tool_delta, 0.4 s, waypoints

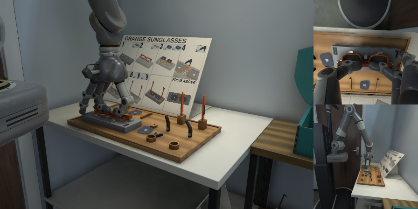R -139 261 774, 0 100 -2, -81 1 58, 15, tips 0 -21 158, 30 103 173, 0 17 160, -30 103 173. Camera 305, 0 29 96, 100 -1 0

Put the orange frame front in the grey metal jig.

R500500500500500500501t500499500i500500500m500501500r500500500
